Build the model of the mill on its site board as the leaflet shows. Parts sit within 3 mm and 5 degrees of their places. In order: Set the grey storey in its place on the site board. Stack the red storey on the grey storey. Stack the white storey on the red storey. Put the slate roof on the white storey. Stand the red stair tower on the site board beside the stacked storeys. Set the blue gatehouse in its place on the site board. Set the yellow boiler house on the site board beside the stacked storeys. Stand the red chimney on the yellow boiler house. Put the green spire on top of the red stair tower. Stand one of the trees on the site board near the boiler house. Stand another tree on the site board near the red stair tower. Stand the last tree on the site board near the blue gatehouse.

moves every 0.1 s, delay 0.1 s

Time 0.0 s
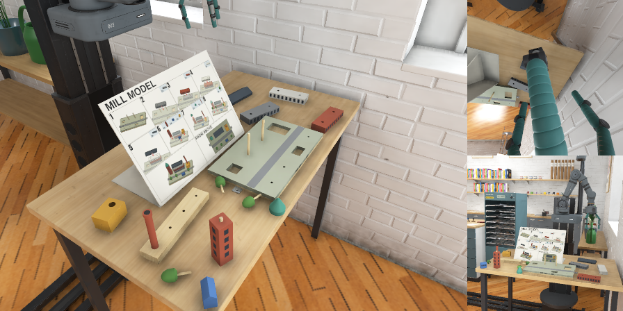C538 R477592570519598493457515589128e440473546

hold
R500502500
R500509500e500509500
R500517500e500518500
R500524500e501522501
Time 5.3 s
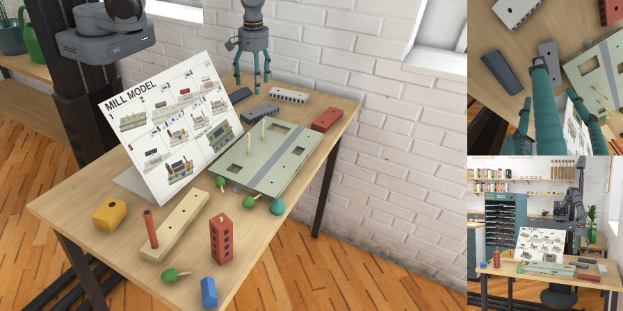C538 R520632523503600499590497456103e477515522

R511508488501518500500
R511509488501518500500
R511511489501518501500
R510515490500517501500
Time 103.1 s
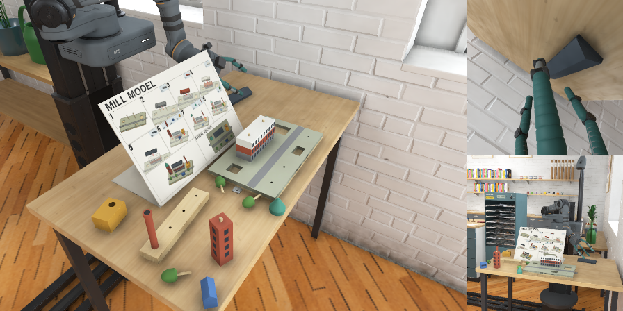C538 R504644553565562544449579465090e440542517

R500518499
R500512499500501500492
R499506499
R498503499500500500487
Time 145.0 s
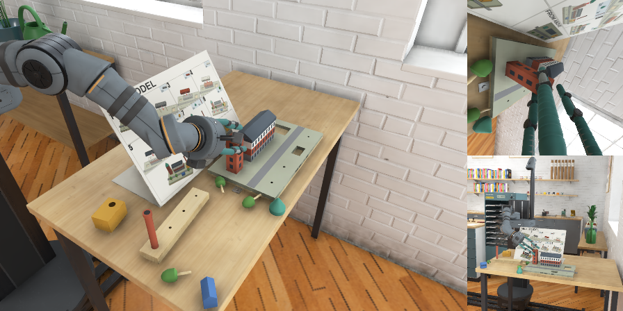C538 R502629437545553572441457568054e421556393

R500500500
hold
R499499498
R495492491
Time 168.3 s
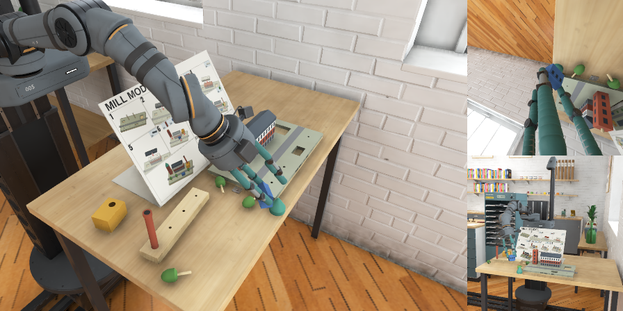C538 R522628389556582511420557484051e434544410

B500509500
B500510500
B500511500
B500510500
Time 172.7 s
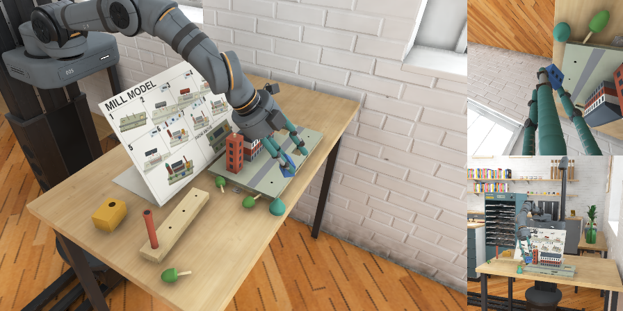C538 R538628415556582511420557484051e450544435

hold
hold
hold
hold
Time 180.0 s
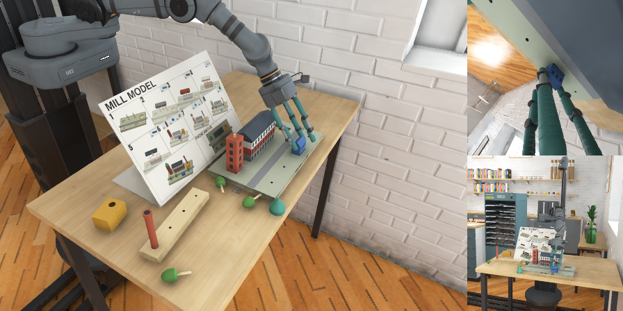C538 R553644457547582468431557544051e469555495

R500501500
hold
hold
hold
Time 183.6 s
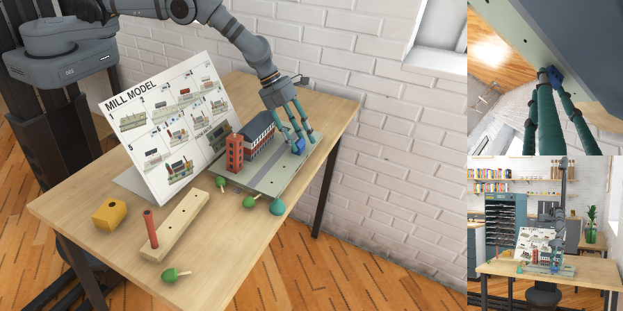C538 R553646457547582468431557544051e469556495

R500504501
R500502501
hold
hold
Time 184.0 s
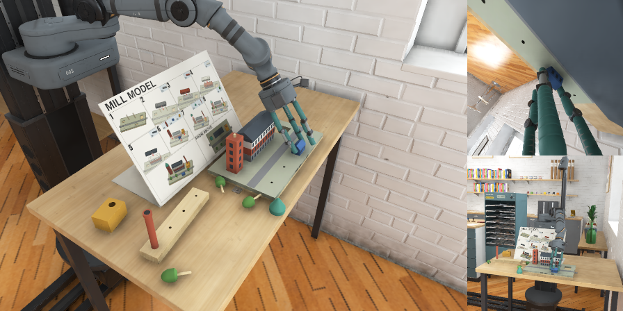C538 R553647457547582468431557544051e469557495

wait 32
R500500500500500500511
R501499500
hold
hold
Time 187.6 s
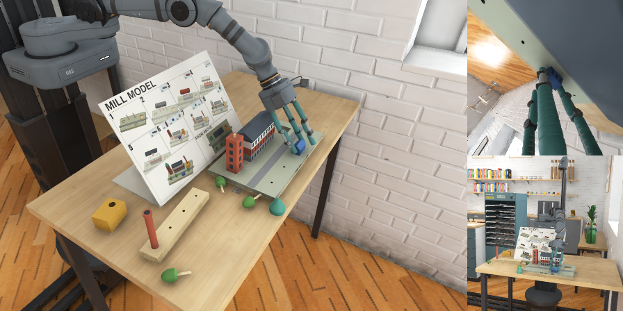C538 R553647457547582468431557544061e469557495

hold
R494488503
R488476506
R479465506502502500500
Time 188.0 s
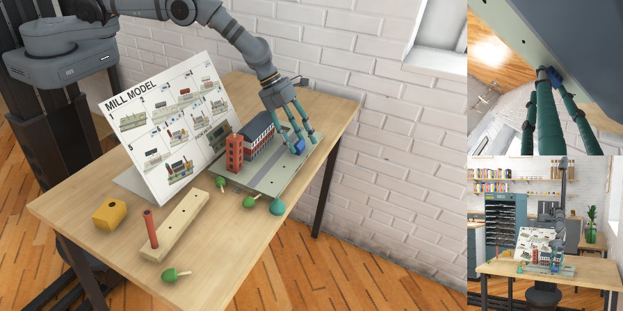C538 R552643458548582468431558544063e467551497

R472460502504505499500
R466461491506509498500
R462466483509512497500
R460470478510514497500
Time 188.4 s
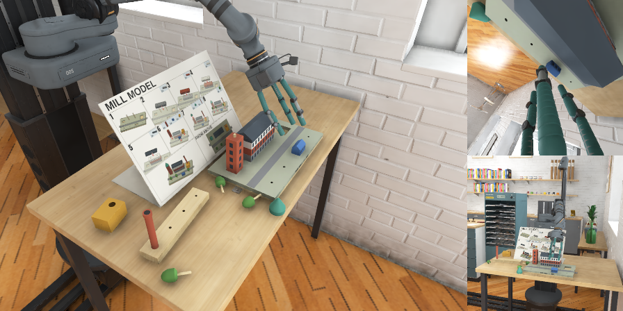C538 R539627457548582469438556554062e456532497

R459472476511514497500
R458474475511514497500
R457474474511515497500e475461479
R457475475511515498500
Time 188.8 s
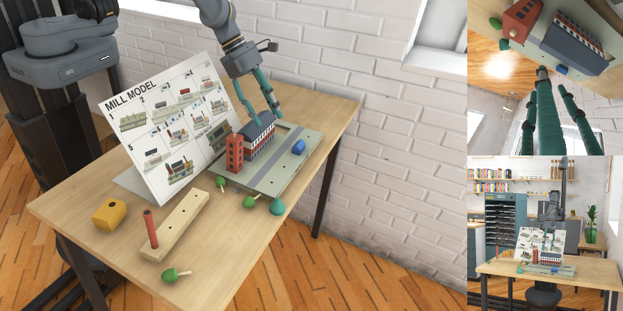C538 R521615447547584472454550574063e445515490

R457476474511515498540
R456480475511515498540
R455484475511516497540
R456488475511516497539
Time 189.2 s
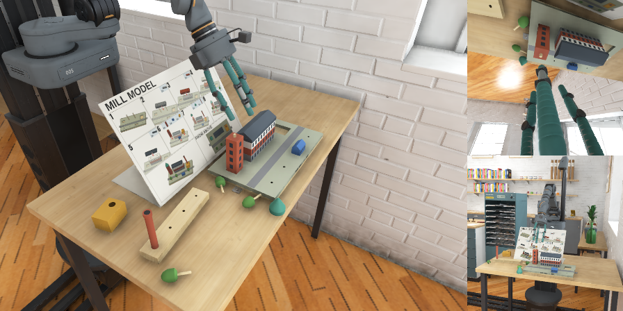C538 R503605437545586475475538589071e433504484

R456490474511516498500
R455492474511516498500
R455492474511516498500
R456491475510516498500
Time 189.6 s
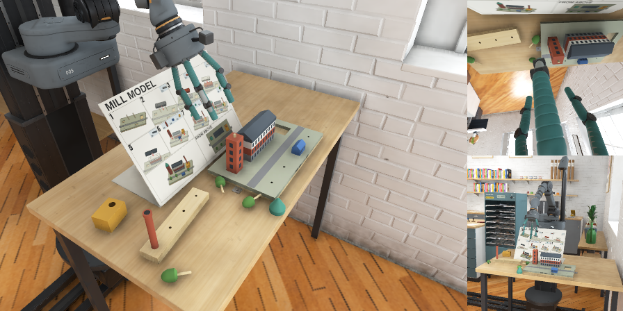C538 R484600426543588479499524597105e422500479

R456491475510516499500
R456491475510516499500
R456491475510516499500
R456490475510516499500
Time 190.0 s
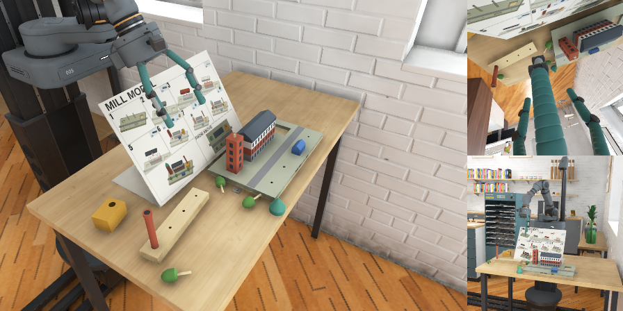C538 R465596415541589482524509597106e414497473

R456490475509516499500
R456491475509516499500
R456493476509517499500
R456497475509517499500
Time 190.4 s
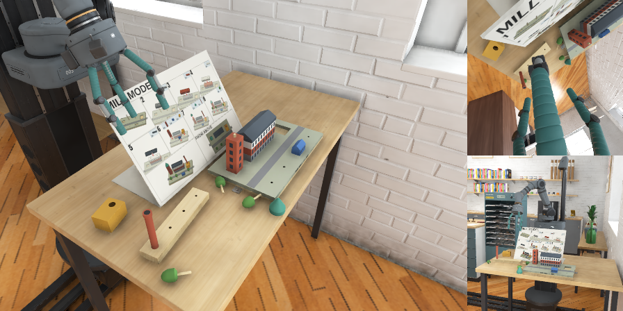C538 R445592405539591485547495588106e406496466

R458505477508515500500
R468524482507512500500
R478542487505509500500
R486551491503506500500e496522473
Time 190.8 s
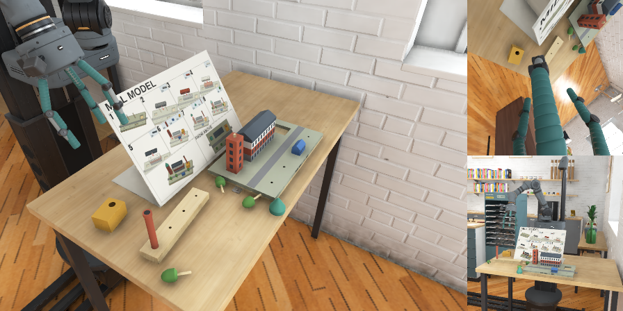C538 R430598396537592488564484575106e401500453

R489553494501504500500e496525473
R490554496501504500500e496527474
R491553495501504501500e497528473
R495550495500503501500
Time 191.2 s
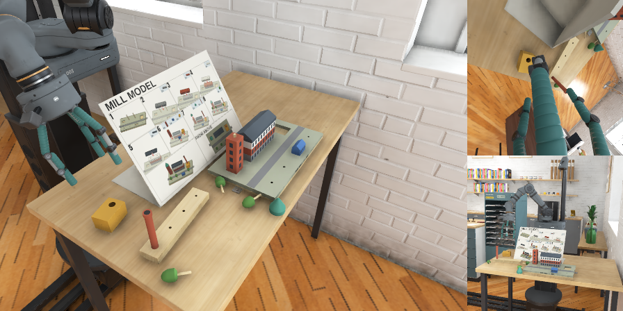C538 R424621393537592489569481570106e399512441

R499545495500502501500
R502533496500502501500
R504521497
R503510499
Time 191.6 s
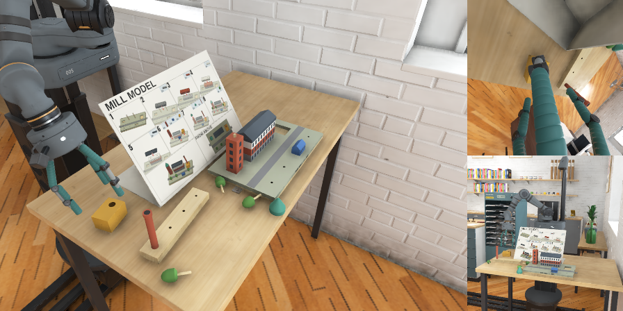C538 R424638391535593489572481567106e400522433

hold
R500500500
hold
hold
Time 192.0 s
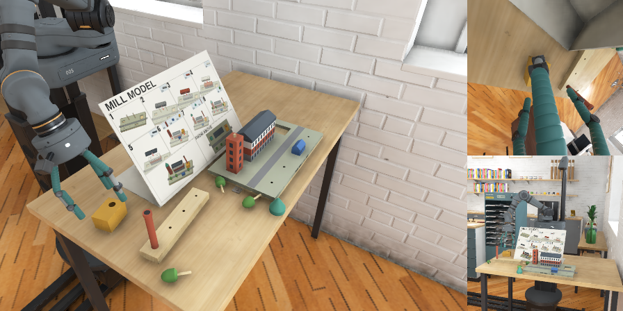C538 R425639391535593488572481567106e400522433

R504508501500501500496
R508515503500501499489
R511518501
R510518498500501500492
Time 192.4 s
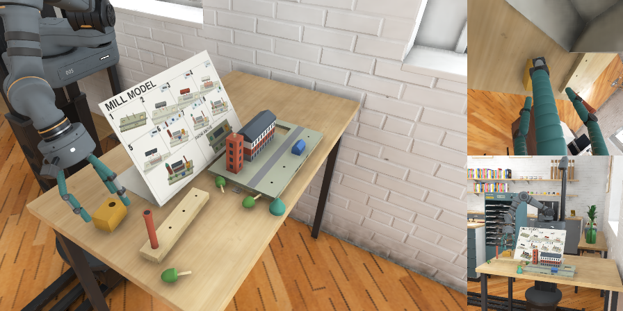C538 R427645391536593488572481566095e401527432

R508514498
R506509499499500500492
R502504499
R498501500
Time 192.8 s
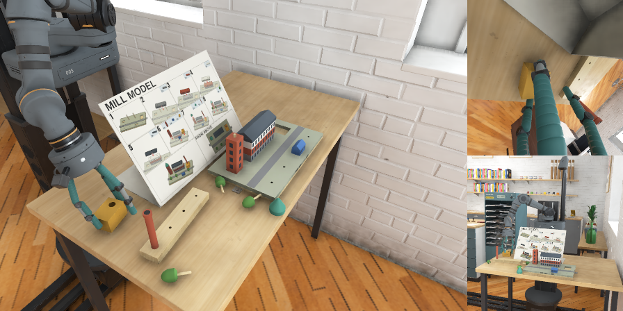C538 R430649391536593487572481566084e403531431

hold
hold
hold
R500500501500500500488
hold
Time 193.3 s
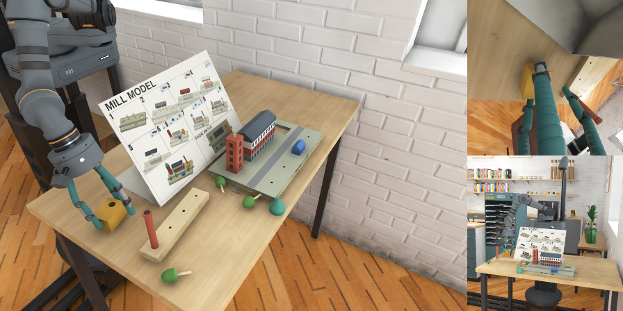C538 R429649391536593487572481566084e403531431

hold
hold
hold
hold
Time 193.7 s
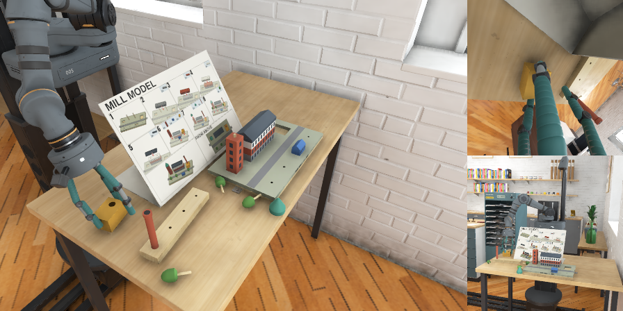C538 R429649391536593487572481566082e403531431

R500497500
R500490500
R500487500
R500488500
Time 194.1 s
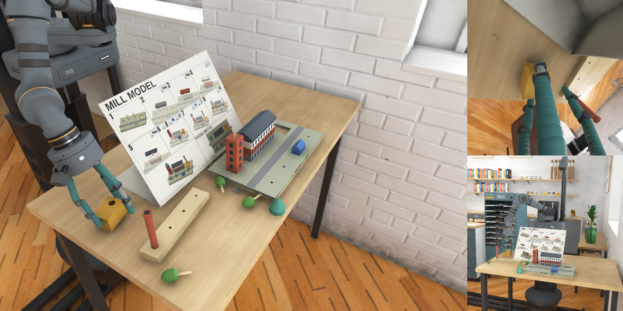C538 R429646391536593487572481566082e403528432

R500492500501500500500
hold
hold
R500500500
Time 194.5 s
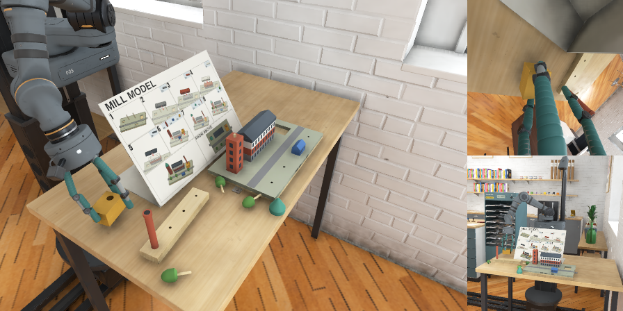C538 R429644391536593488573481566082e403526432

hold
hold
R503487500
R507474500500499500500
R512463502500497500500
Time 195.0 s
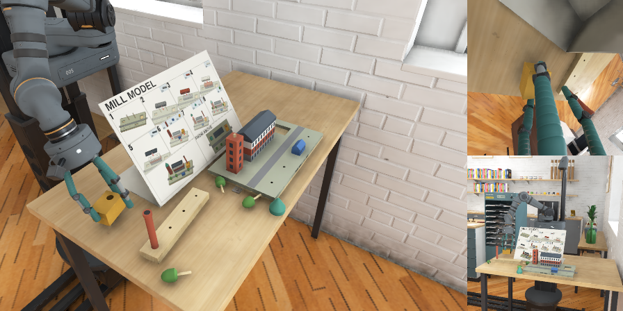C538 R430640391536593487572481566082e404522434

R518457503500496500500
R523454505500495500500
R527456508501494500500
R532461512501492500500
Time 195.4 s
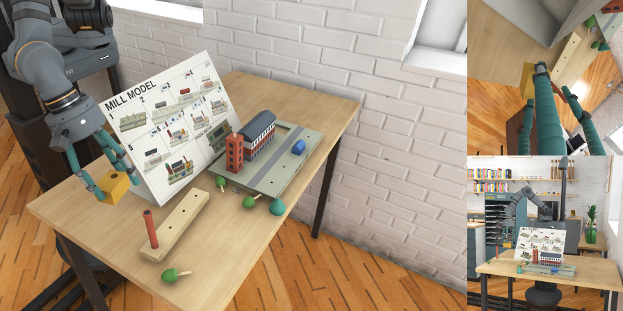C538 R439621392536593489568482571082e408509442

R537467514500490499500
R542477519500489499500
R545485522500488499500
R546491525500487499500
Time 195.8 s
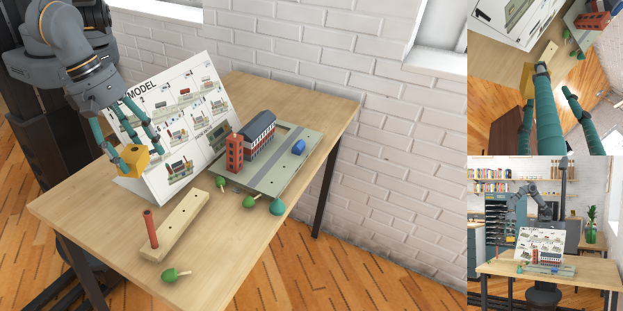C538 R455609400537593495557481580082e415505449

R546493527500487499500
R545494529500487499500
R544494530500487500500e522505513
R543494531500487500500e522506513
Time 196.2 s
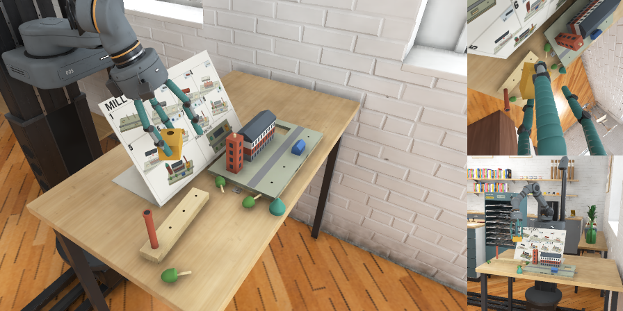C538 R475606412537593503540481590082e425507454

R542494532500487499500e521506512
R541494533500487499500
R540494534500487499500
R539494536500487499500
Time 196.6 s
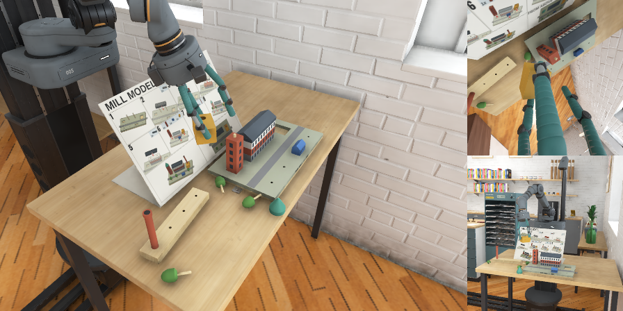C538 R493603426536593510521481596082e434509460

R539495537500487499500
R537498537500487499500
R536502538501487499500
R535504539501487499500
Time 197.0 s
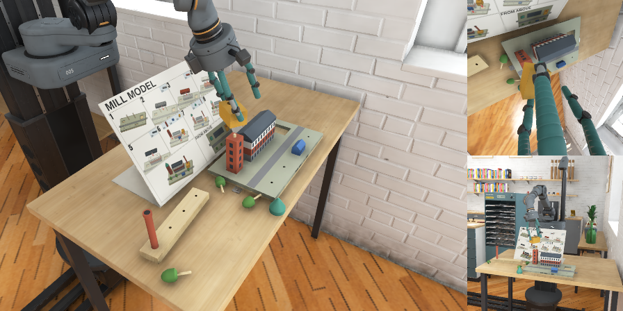C538 R509602442534593517502481598082e444513465

R534505540500487499500
R533506541500487499500
R532506542500487499500
R530506543500488499500
